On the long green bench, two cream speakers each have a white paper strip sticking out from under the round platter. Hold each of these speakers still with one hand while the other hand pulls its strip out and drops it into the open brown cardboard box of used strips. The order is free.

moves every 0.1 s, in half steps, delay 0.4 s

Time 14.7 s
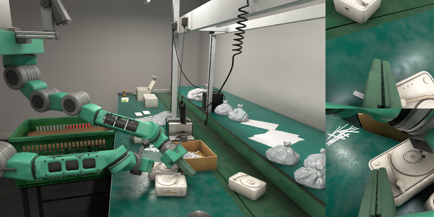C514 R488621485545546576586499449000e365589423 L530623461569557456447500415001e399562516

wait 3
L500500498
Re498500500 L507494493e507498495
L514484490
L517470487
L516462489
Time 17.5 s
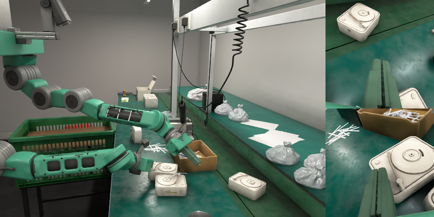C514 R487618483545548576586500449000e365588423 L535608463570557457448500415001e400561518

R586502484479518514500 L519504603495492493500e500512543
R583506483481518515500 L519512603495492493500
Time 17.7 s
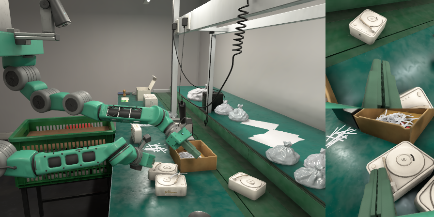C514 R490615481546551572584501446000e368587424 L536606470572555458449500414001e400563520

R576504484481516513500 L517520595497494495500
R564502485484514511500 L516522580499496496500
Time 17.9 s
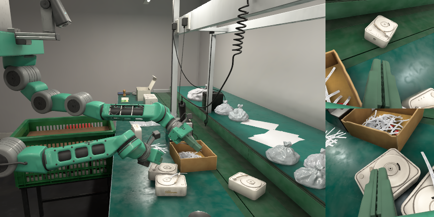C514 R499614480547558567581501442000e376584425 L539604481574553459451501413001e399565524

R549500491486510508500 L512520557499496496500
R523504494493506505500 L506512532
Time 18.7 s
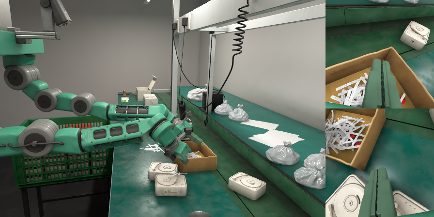C514 R522615475546576546570501429000e400571430 L545608510580547462457500410001e401568536

L500500500
hold
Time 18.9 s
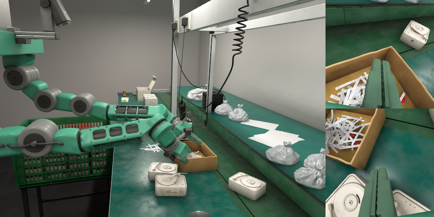C514 R522615475546576546570500429000e400571430 L545609509580547462457500410001e400568536

hold
R500500500500500500528 L502500500500500500515
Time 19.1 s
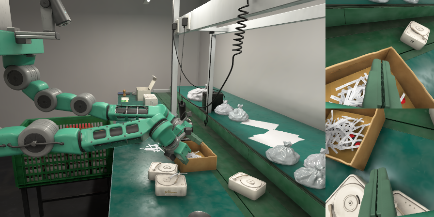C514 R522615475546575546570500429000e400571430 L545608509580547462457500410001e400568536

hold
hold
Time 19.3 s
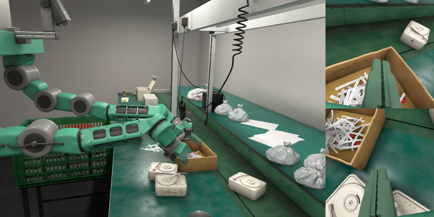C514 R522615475546576546570500429000e400571430 L545608509580547462457500410001e401568536

hold
hold
hold
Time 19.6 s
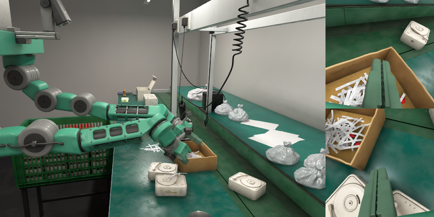C514 R522615475546575546570500429000e400571430 L545608509580547462457500410001e401567536

hold
hold
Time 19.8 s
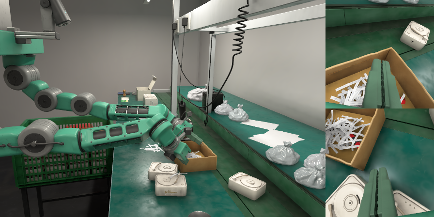C514 R522615475546575546570500429004e400571430 L545608509580547462457500410003e401567536

hold
hold
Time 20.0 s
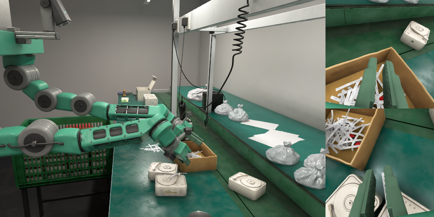C514 R522615475546575546570500429021e400571430 L545608509580547462457500410016e401567536

hold
hold
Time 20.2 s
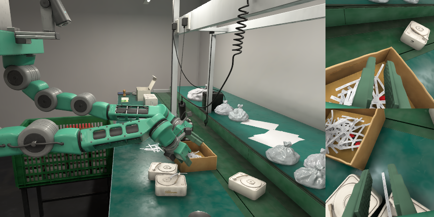C514 R522615475546575546570500429028e400571430 L545608509580547462457500410016e401567536

hold
L489498494
L472498485500502502500
L450500472502506502500
L430500463502508502500
L417498454501510504500
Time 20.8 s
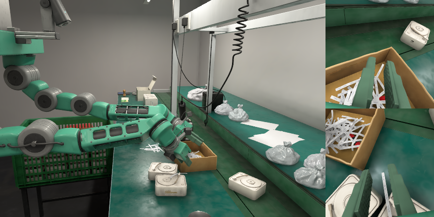C514 R522615475546575546570500429028e400571430 L545608509580547462457500410016e401567536

L409496451503510505500
L408494448503512505500
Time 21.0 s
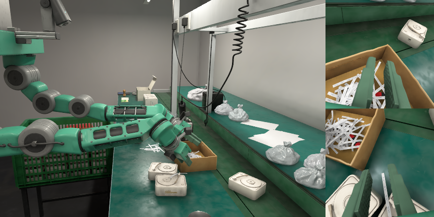C514 R522615475546575546570500429028e400571430 L541608507579548461456500410016e398570535

L408496448501512504500
L411498443501512504500
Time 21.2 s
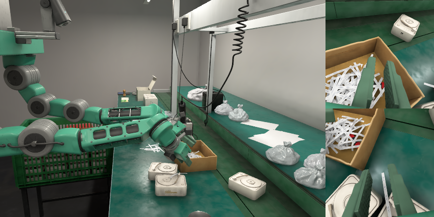C514 R522615475546576546570500429028e400571430 L531608502577549459453500412016e388578534

L416502438503512505500
L425506423503512505500
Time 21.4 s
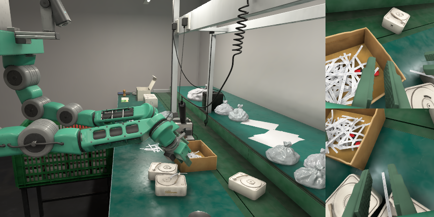C514 R522615475546576546570500429028e400571430 L524607498575551458450501413016e384580533

L441510414501512504500
L456514406501512504500
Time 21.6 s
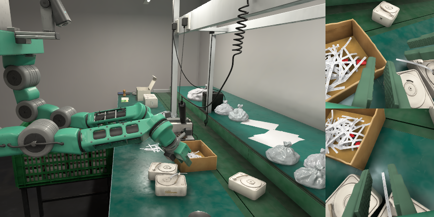C514 R522615475546576546570500429028e400571430 L512607492572552454446500416016e374586532

R502498500 L471518405503512505500
L482516413501510504500
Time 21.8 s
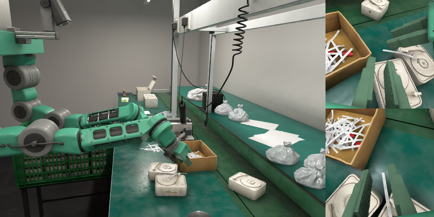C514 R522615475546576546570500429028e400571430 L506607487570554453444501417016e370587532

L486514430502508502500
L492508458
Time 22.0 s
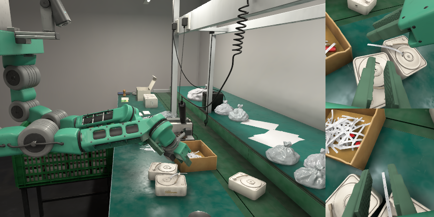C514 R522615475546576546570500429028e400571430 L499609475567555450440500420016e366588529

L495506481
hold
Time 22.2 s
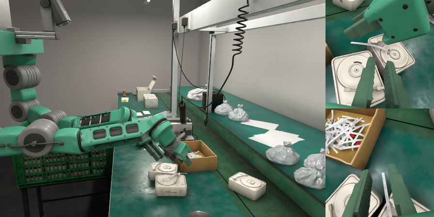C514 R522615475546576546570500429028e400571430 L497610468564556448437500422016e366588527

hold
hold
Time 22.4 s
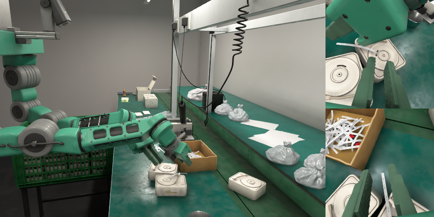C514 R522615475546576546570500429028e400571430 L496612460563557447435500424016e367587525

R498518500498504500491 L505516497500502502484
R498534500 L510532492
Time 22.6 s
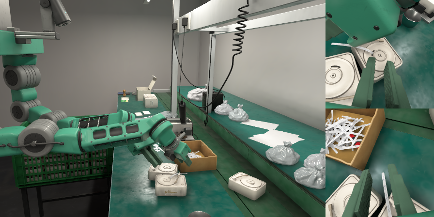C514 R522615475546576546570500429028e400571430 L496612460563557447435500424016e367587524

R498542500500504500500 L507542493
R500536498 L503540494
R500530498 L500532498
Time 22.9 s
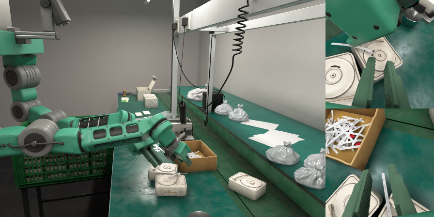C514 R522615475546575546570500429028e400571430 L496612460563557447435500424016e367587524

R500524500 L500522500
R502518500 L500512500
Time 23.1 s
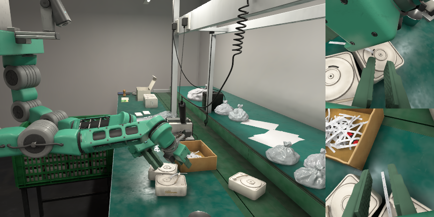C514 R522619475547576545569500428024e399573430 L497616459562558446435499424012e369588524

R500518500 L500512500
R500510500 L498510500
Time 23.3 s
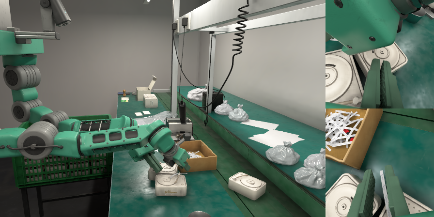C514 R522622475548576545568500427019e399574430 L497619459562558446435499424000e369588524

hold
hold
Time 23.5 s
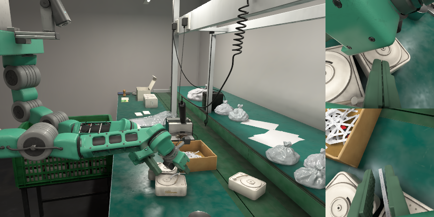C514 R522625475548576545568500427019e399575430 L497622459562557446435500424000e369589524

hold
hold
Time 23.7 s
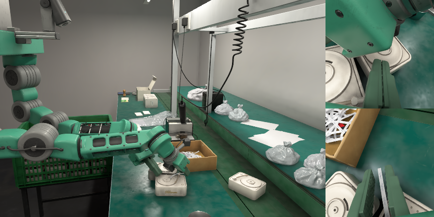C514 R522626475548576545569500427019e399575430 L497622459562557446435500424000e369589524

hold
hold
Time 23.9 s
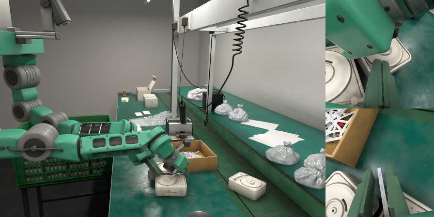C514 R522627475548576545568500427019e399575430 L497622459562557446435500424000e369589524

R498500500
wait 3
R500500500500500500481
hold
hold
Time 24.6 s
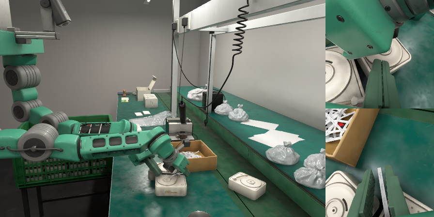C514 R522627475548576545568500427019e399575430 L497622459562557446435500424000e369589524

hold
hold
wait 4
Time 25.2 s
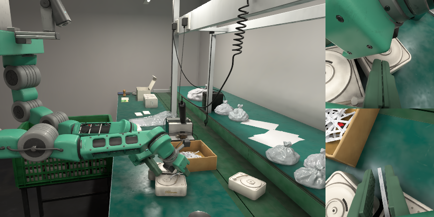C514 R522627475548576545568500427018e399575430 L497622459562557446435500424000e369589524

hold
hold
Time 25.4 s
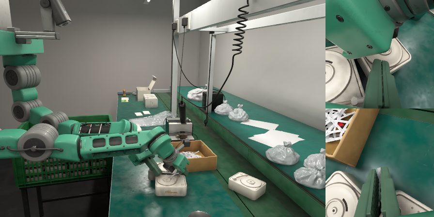C514 R522627475548576545568500427003e399575430 L497622459562557446435500424000e369589524

hold
hold
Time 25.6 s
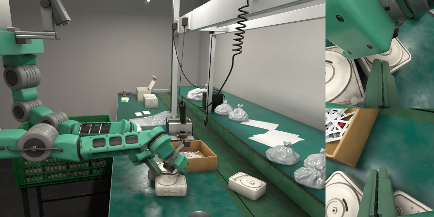C514 R522627475548576545568500427001e399575430 L497622459562557446435500424000e369589524

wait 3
R502496502
R509488508
R514478515
R513468517
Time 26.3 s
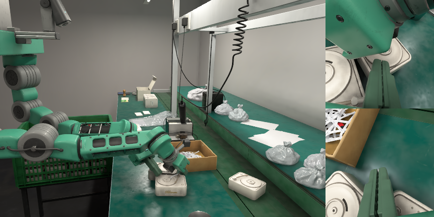C514 R522627475548576545568500427001e399575430 L497622459562557446435500424000e369589524

R512464514
R508462510
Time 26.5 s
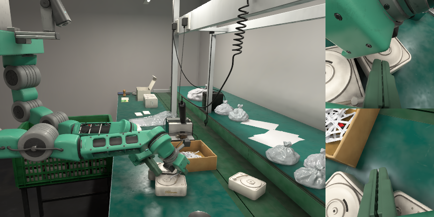C514 R522626475548576545568500427001e399575430 L497622459562557446435500424000e369589524

R505472505
R502486502
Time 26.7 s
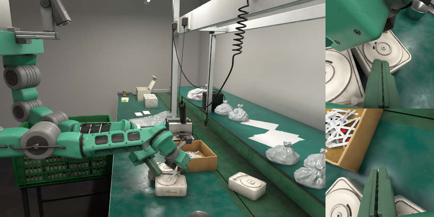C514 R524623477548576545568500427001e400573431 L497622459562557446435500424000e368589524

hold
hold
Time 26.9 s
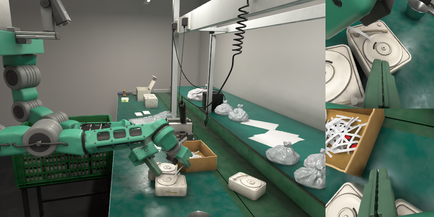C514 R525619478548576545568500427001e402571431 L497622459562557446435500424000e369589524

hold
R504476513503500496500 L493486505502500502540e496504501
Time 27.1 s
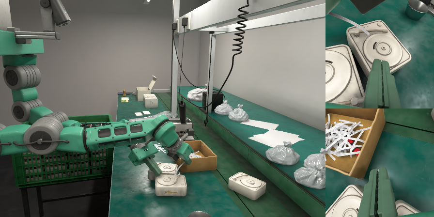C514 R526617479548575545568500427001e403570432 L497622459562557446435500424000e368589524

R509454530505500495500 L483462513502500502540
R518442558508500491500 L471442535500500500540
R526452580510500488500 L459448557500500500540
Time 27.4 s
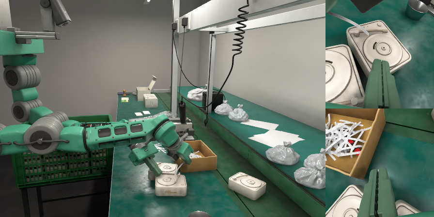C514 R526617479548576545568500427001e403570432 L497622459562557446435500424000e369589524

R531470595513498486500 L448464572500500500540
R532484600515498484500 L443472579500500500540
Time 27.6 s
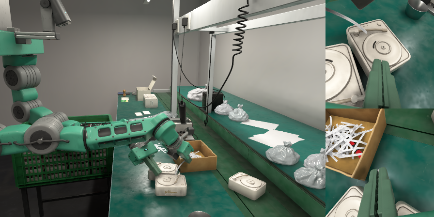C514 R526614480549574546568500427001e403570432 L496621459562558447435500424000e368589524

R532494600515498483500 L443480579500502502535
R534500600517500483500 L444478581
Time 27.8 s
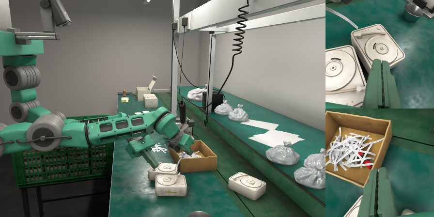C514 R529608487551571548568500427001e404568434 L493614463562557447435500424003e366590525

R535506598515500483500 L444480581
R532514593515500484500 L445482575500500500500
